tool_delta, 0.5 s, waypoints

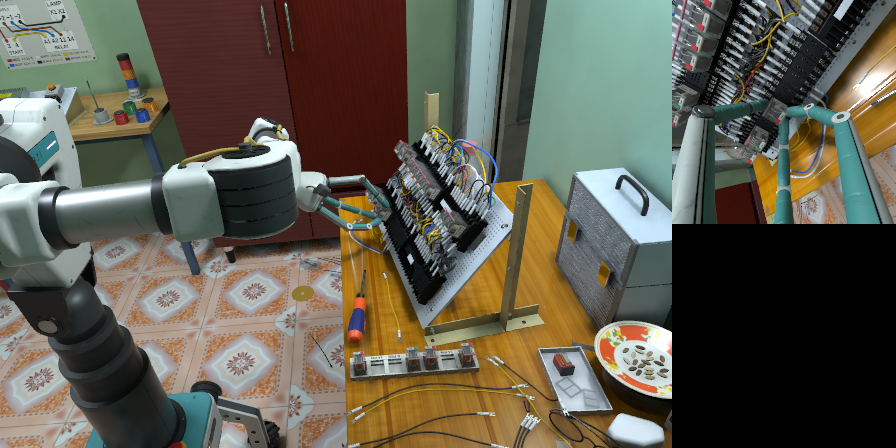R 29 584 853, 81 57 15, -55 82 -12, 19, tips 0 -30 200, 7 5 199, -8 5 199. Base. Camera 672, -6 57 82, 99 11 0

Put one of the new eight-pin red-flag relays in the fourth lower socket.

R500500500500500500531t500478500i510506497m488507498 B500500500
